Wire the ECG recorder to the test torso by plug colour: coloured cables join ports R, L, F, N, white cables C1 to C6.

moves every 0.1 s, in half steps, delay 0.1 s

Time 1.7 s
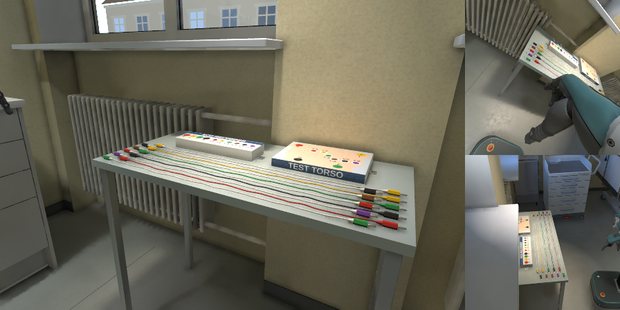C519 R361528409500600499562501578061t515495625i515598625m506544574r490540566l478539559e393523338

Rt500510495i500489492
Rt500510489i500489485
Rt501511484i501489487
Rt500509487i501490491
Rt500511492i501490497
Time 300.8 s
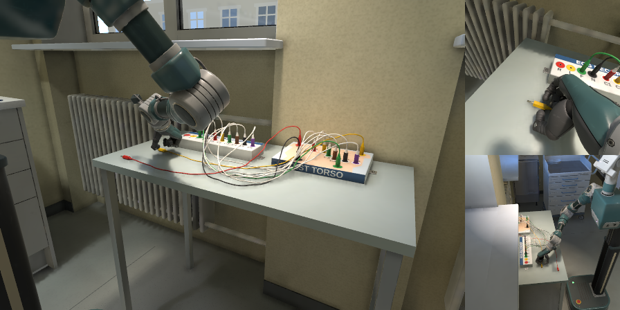C519 R437579502465591523555500583010t518529607i518565608m506543574r490540566l478539559e483520401

hold
R500508503500498500500
R502516507500494500500
R504520508
R502518507500496500500
R499516502
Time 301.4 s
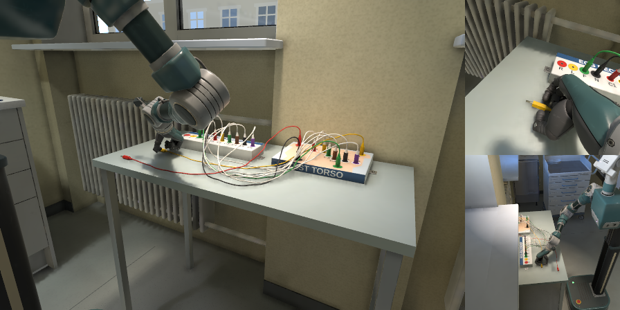C519 R438583503464591522553500585010t518529607i518565608m506543574r490540566l478539559e483520402

R497512500
R497506498
hold
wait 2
Rt499505500i500495500
hold
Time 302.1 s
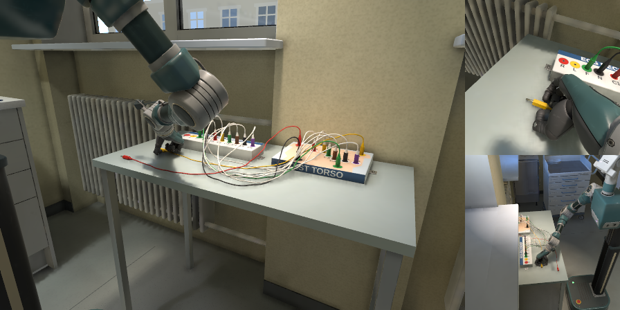C519 R438584503463590522552500585008t518530606i518564608m506543574r490540566l478539559e482520402

Ri500495500
Rt500502500i501495500
Ri501495500
Rt500500498i500497498
Rt501508495i502491494m500500498r500500498l501501498
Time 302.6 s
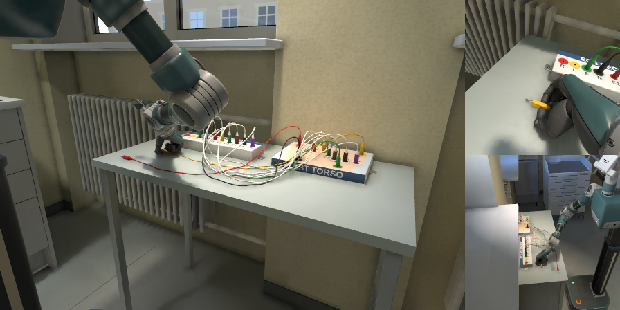C519 R439584503464591522552500585003t518533606i518558608m506543574r490540566l478539559e483520402

Rt502515491i503486490m501500497r500500497
Rt502512494i502489494m501500497r500500497l501500497
Rt501507497i501494497m500500497r500500497l501500498
Rt501505497i501495498m500500497r500500497l500500498
Rt501507496i501493497m500500497r500500497l500500498
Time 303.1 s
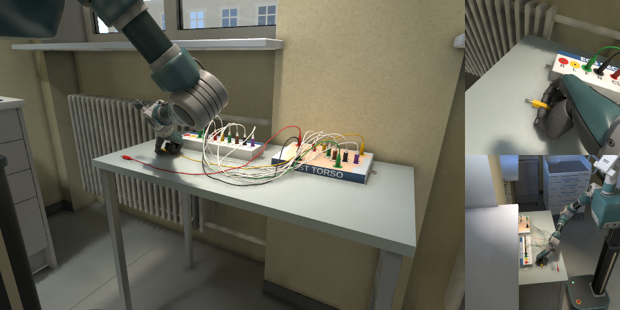C519 R438584503464591522552500585001t518535605i519557607m506543569r490540562l479540556e483520402

Rt501509495i501491495m500500497r500500497l500500498
Rt501511494i502490494m500500497r500501497l500501498
Rt501513493i502488493m500500497r500501497l500501498
Rt502514492i502486492l500501498
R497498500t502515491i500486491m500501498r500501498
